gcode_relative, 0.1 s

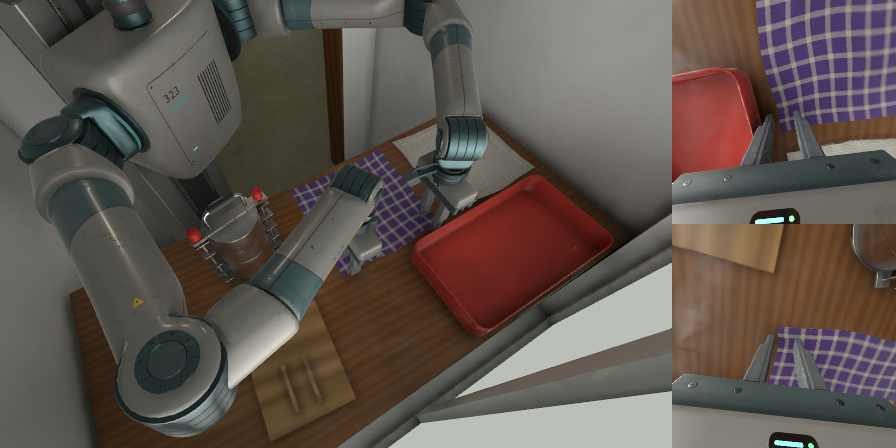R 509 -110 829, -3 -2 -100, -81 59 1, 33. L 639 68 829, -1 1 -100, -80 60 1, 33. Base. Camera 636 -409 1527, -24 46 -86, 91 41 -3

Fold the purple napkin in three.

T1 G91 G1 X-0.2 Y-0.1 Z-4.6
T2 G91 G1 X-1.0 Y0.0 Z-4.0
